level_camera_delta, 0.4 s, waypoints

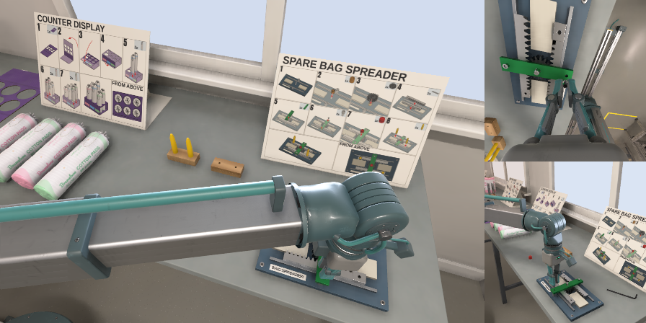R 176 535 194, 0 100 0, -7 0 -100, 8. Base. Camera 617, 1 75 66, 100 -2 0

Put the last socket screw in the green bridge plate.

R502509497500500500492
